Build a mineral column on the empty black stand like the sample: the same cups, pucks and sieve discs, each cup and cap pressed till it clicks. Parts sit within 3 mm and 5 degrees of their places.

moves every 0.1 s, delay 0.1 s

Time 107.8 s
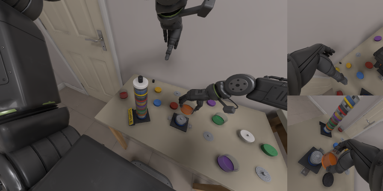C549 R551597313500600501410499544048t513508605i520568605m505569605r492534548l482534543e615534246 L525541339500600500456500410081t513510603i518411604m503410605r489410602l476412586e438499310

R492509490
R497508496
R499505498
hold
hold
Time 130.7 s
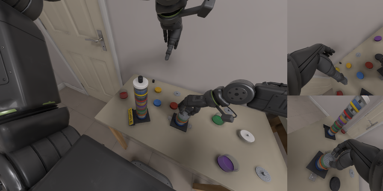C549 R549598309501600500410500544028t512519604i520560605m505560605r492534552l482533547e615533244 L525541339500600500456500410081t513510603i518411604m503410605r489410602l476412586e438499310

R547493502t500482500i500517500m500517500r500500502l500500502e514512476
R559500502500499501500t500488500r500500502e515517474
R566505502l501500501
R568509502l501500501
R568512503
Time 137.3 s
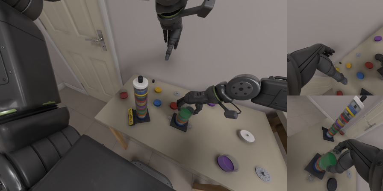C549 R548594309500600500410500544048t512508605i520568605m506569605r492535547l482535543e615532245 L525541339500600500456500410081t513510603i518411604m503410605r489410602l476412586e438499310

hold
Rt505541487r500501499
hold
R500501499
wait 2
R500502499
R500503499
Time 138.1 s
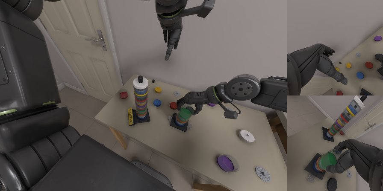C549 R548594309500600500410500544048t513508605i520568605m506569605r492536547l482535543e615532245 L525541339500600500456500410081t513510603i518411604m503410605r489410602l476412586e438499310

R500504499
R500505499
R501506499
R501507499
R501507499
R501508499
R501509499
R501510499e499500502
R501511499e499502503
R501511499e499502503
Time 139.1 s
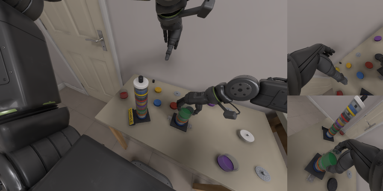C549 R548595310500600500410500544048t513508604i520568605m506569605r492536547l482535543e615532245 L525541339500600500456500410081t513510603i518411604m503410605r489410602l476412586e439499311

R501511499
hold
R501511499
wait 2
R501504499t501522497i499489499m500489498
R500499499t500501500i500500501m500499500
R500498499t500499500i500501500m500501500
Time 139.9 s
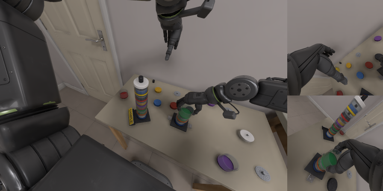C548 R548595310500600500410500544049t513507604i521568605m506569605r492536547l482535543e615532246 L525541339500600500456500410081t513510603i518411604m503410605r489410602l476412586e439499311

Rt500499500i500501500m500501500
Rt500499500i500501500m500501500
Rt500498500i500502500m500502500
Rt500493500i499508500m500508501r500499503l500500501
Rt499493500i499510500m500511500l500498504
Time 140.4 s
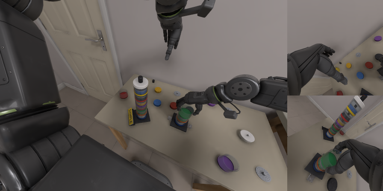C549 R548594309500600500410500544056t514504604i521572605m506572605r492536547l482535543e614532245 L525541339500600500456500410081t513510603i518411604m503410605r489410602l476412586e438499310

Rt499496500i499506500m500507500r500499506
Rt499500500i500501500m500501500l500499502
R499494499t500505500m500498500r500499505l501500504
R499486499t500517501i500493501m500492500r500499501l501500502
R499478507500497500500t500502500i500499500m500499500r500500502l500500502
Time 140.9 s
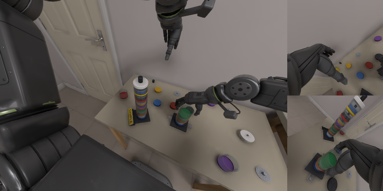C549 R548594309500600500410500544065t513502604i520579606m506579605r492534554l482533549e614531244 L525541339500600500456500410081t513510603i518411604m503410605r489410602l476412586e438499310

R498475521500493500500t500512500i499493500m500493500r499500500l500501500
R496486536500489500500t499495499i500501499m500501500r500500501l500500501e484506531
R494509546500486500500
R494532548500484500500t500493500
R495549544501483500500i500501500
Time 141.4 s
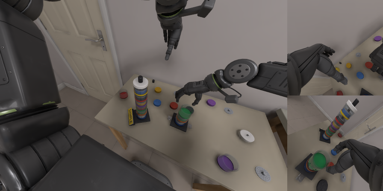C549 R547589321500600499406500533061t512503604i520576605m506576605r492534555l482533550e609535256 L525541339500600500456500410081t513510603i518411604m503410605r489410602l476412586e438499310

R496554535501483500500e475543540
R497551526501485500500
R498542518501489500500
R499531511501493500500
R500520506501496499500
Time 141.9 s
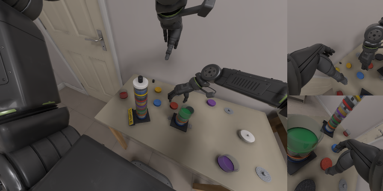C549 R546608333500600499401500513062t513502605i520577605m506577605r492534555l482533550e600550268 L525541338500600500456500410081t513510603i518411604m503410605r489410602l476412586e438499310

R500512502
hold
hold
hold
hold
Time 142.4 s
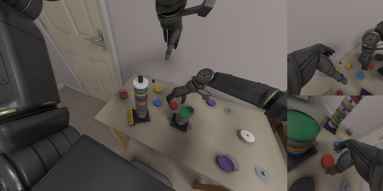C549 R546613335500600500401500510062t513502605i520577605m506577605r492534555l482533550e599552270 L525541339500600500456500410081t513510603i518411604m503410605r489410602l476412586e438499310

R500510499t500503500i500495500m500495500
R500519499
R500522499500501501500i500495500m500495500
R500518499t500503500i500495500m500495500
Ri500495500m500495500e498505502
Rt500503500i500495500m500495500
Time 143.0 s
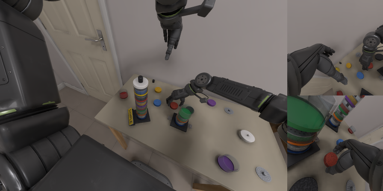C549 R546619335500600500401500511051t513506605i520569605m506569605r492534555l482533550e599557270 L525541339500600500456500410081t513510603i518411604m503410605r489410602l476412586e438499310

Rt500503500i500495500m500495500
Rt500503500i500495500m500495500
Rt500503500i500495500m500495500
Rt500499500i500495500m499500500
Rt500503500i500499500m500498500
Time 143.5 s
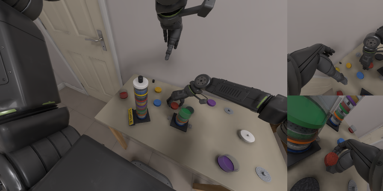C549 R546620335500600500401500511043t513508605i520562605m506563606r492534555l482533550e599556270 L525541339500600500456500410081t513510603i518411604m503410605r489410602l476412586e438499310

Rt500512499i500497499m500495498r500500498l500500498
Rt501519497i499494498m500492497
Rt501519497i499492498m500492497r500500497l501500498
Rt501519497i499490498m500489497l501501498
Rr500500498
R500495499r500500498l500500498
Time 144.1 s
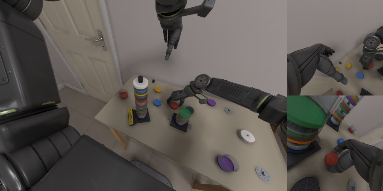C549 R546620335500600500401500511040t513510604i520562605m506563605r492534552l483533547e599556270 L525541339500600500456500410081t513510603i518411604m503410605r489410602l476412586e438499310

R500487499501501499500r500500498l500500498
R499474498501503499500
R499461496500506500500t502519497r500500498l500500498
R500449493500509500500e509467490
R501441489500511500500e512461484
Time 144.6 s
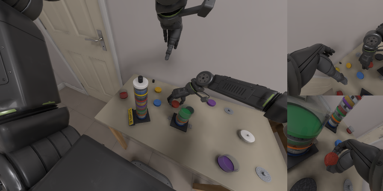C549 R546612334500600500401500515040t513510605i520562605m506562605r492534549l482533544e601550268 L525541339500600500456500410081t513510603i518411604m503410605r489410602l476412586e438499310

R501438483500512500500m499490498r499501499l500501499e514457478
R501439475500513500500e516458472
R502445465500513500500e519461465
R503454454500513500500e521465458
R503468450500512501500r500501499l500501499e521472455
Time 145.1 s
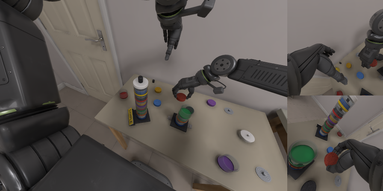C549 R546588326501600501405500532040t513510605i520562605m505562605r491534548l482534543e608533255 L525541339500600500456500410081t513510603i518411604m503410605r489410602l476412586e438499310

R503483451499510501500
R502497461499508501500
R501505475
R500509487
R500508494
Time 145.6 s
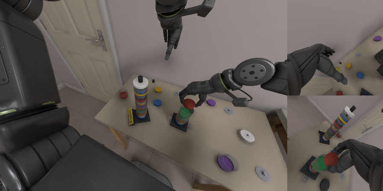C549 R547583310500600501410500544040t513510605i520562605m505562606r491535547l482535542e614528243 L525541339500600500456500410081t513510603i518411604m503410605r489410602l476412586e438499310

R500506498
hold
hold
hold
Rt500519497m500490497r500501500
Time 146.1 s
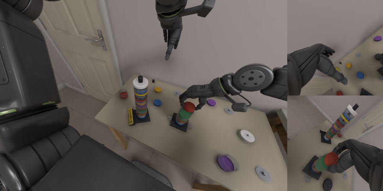C549 R547585309500600500410500544040t513510605i520562605m505562606r491535547l482535542e614528243 L525541339500600500456500410081t513510603i518411604m503410605r489410602l476412586e438499310

hold
hold
R499501499
R499503499499501499500
R499506499
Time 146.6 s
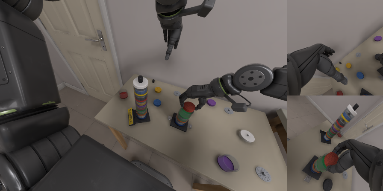C549 R547586309500600500410500544040t513510604i520561605m505562605r492536547l482535542e614528244 L525541339500600500456500410081t513510603i518411604m503410605r489410602l476412586e438499310

R499507499
R499507499500500500500
hold
R500502500
hold
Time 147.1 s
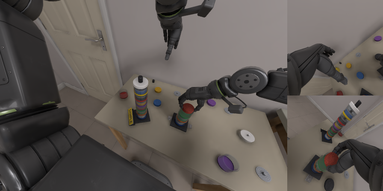C549 R547588309500600500410501544040t513510604i520561605m505562605r492536547l482535542e614529244 L525541339500600500456500410081t513510603i518411604m503410605r489410602l476412586e438499310

hold
R499500499
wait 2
Rt500510499i499495499m500495498
R500498499t499500500i500499500m500499500
Rt500499500i500501500m500501500
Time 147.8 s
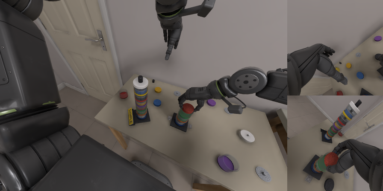C549 R547588309500600500410501544041t513508604i520562605m505562605r492536547l482535542e614529244 L525541339500600500456500410081t513510603i518411604m503410605r489410602l476412586e438499310

R500497499t500499500i500502500m500502500
Rt501499500i500503500m500503500
Rt500498500i500503500m500503500
Rt500496500i500508500m500509500r500498502l500499503
Rt500498500m500507500r500498503
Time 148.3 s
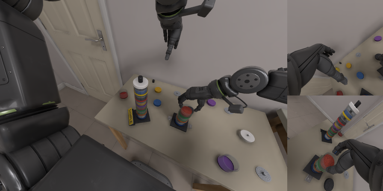C549 R547588309500600500410500544050t513505605i520567605m505568606r492536548l482535543e614529244 L525541339500600500456500410081t513510603i518411604m503410605r489410602l476412586e438499310

Rt500501500i500505500r500499505l501498505
Ri500502500r500499504l500499502
R500496501500501500500t500506500i500493500m500494500r500500505l500499504
R500491505501502500500t500511500i500487500m500488500
R502491515501505500500t500512500i500488500m500488500r500500502e495495506
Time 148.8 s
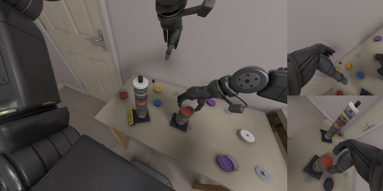C549 R547587310500600500411500545043t513510605i520565605m505566606r492534555l482533549e614529244 L525541339500600500456500410081t513510603i518411604m503410605r489410602l476412586e438499310

R505497529501508500500t500511500i500495500m500494500e491497515
R508507542500512500500t500503500i500497500m500496500e488502523
R510516551500514500500t500503500e485508530
R510522554500515500500t500503499i499497500m500497499l501500500e482510533
R511526555501516500500t500502500i500499500m500499500e480512534
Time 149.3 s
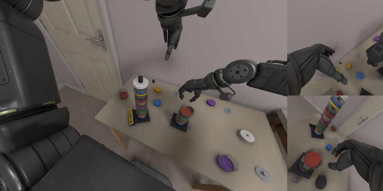C549 R551590326500600499418500558025t513520604i520557605m505558605r492534555l482533550e609530253 L525541339500600500456500410081t513510603i518411604m503410605r489410602l476412586e438499310

R511529555501516500500
R510530555501516500500i500501500
R510532554501516500500
R510533553501516499500
R510533549501515499500e472525530
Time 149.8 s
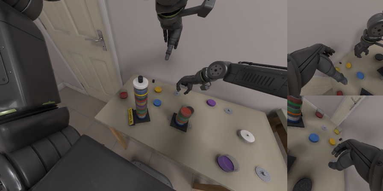C549 R555602348499600499433500574024t513521605i520558605m505558606r492534555l482533550e600538267 L525541339500600500456500410081t513510603i518411604m503410605r489410602l476412586e438499310

R508530542502513499500
R506525531502510500500
R504519519502507500500
R502514509
R501509503
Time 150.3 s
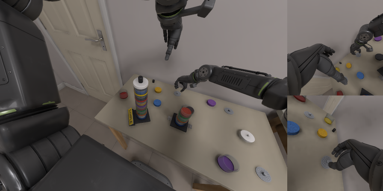C549 R557612361499600500443500582024t513521605i520558605m505558606r492534555l482533550e592546274 L525541338500600500456500410081t513510603i518411604m503410605r489410602l476412586e438499310

R500505500500501499500
hold
hold
hold
hold
hold
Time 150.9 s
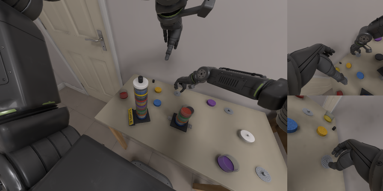C549 R557613361500600500444500583024t513521605i520558605m505558606r492534555l482533550e592547275 L525541339500600500456500410081t513510603i518411604m503410605r489410602l476412586e438499310

hold
R500499498
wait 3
R500509499t500503500i500498500m500496500
R501518499t500506500i500495500m500494500
R501521499m500494500
R501517499t500505500i500495500m500494500
R500510498t500505500i500495500m500494500
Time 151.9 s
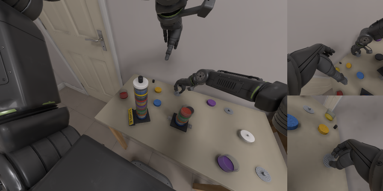C549 R558618361500600500444500583014t513526605i520553605m505552606r492534555l482533550e591551275 L525541339500600500456500410081t513510603i518411604m503410605r489410602l476412586e438499310

Rt500505500i500495500m500494500
Rt500505500i500495500m500494499
Rt500500499i500495500m500499500
R500500499t500506498i500498499m500498498
Rt501511496i499497498m500496497r500500498l500500499
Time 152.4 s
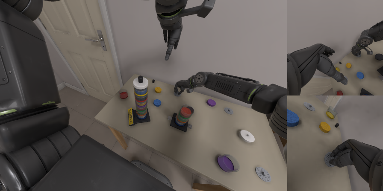C549 R558620361500600500444500583006t513528605i520547606m505546606r492534555l482533550e591551276 L525541339500600500456500410081t513510603i518411604m503410605r489410602l476412586e438499310

Rt501514496i499497498m500495497l500500498
Rt501512496i499496498r500500497
Ri499495498l501500498
Rm499494497r500500498l501500498
Ri498494498r500500498
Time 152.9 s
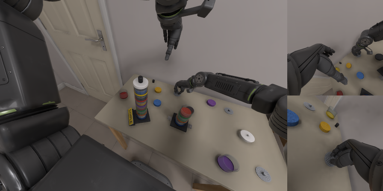C549 R558620361500600500444500583004t513531604i520549605m505546605r492534552l483533547e591551275 L525541339500600500456500410081t513510603i518411604m503410605r489410602l476412586e438499310

Rr500500498l500500498
R500494498501500501500t501511496m500496498r500500498
R500486496501499501500r500500498l500500498
R499475490500496501500i499493497r500501498l500501498e508484492
R496465479500492500500
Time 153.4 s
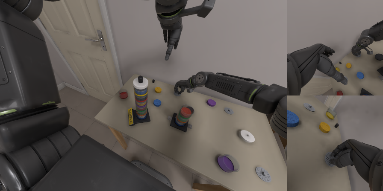C549 R558618361500600501444499583003t513532604i520549605m504545605r492534549l482533544e593549274 L525541338500600500456500410081t513510603i518411604m503410605r489410602l476412586e438499310

R494458467500488500500
R492454456500486500500
R491453448500485500500i498492498r499501499l500501500e527468468
R490454444499484500500e526470465
R490456441499483500500e524473464
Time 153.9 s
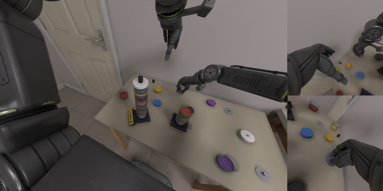C549 R555601346500600501431499572003t513532604i520549605m505545605r492535548l482534543e602536263 L525541338500600500456500410081t513510603i518411604m503410605r489410602l476412586e438499310

R489458440499483500500
R489461438499483500500
R489463437499483500500
R489471439499484500500e518490465
R490481446499486500500e515494470
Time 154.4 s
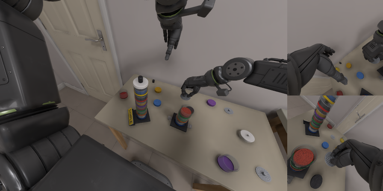C549 R551585322500600501416499555003t513532604i520549606m505545605r491535548l482535543e611528248 L525541339500600500456500410081t513510603i518411604m503410605r489410602l476412586e438499310

R492494459499490500500e510497479
R495504475499493501500
R497509488
R499509496
Rt500511496m500497499r500501499l500500499
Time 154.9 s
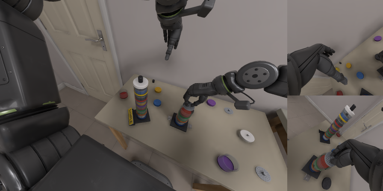C549 R548584310499600501410499544003t513532604i520549606m505545605r491535548l482535543e614529243 L525541339500600500456500410081t513510603i518411604m503410605r489410602l476412586e438499310

R500503499
hold
hold
hold
hold
hold
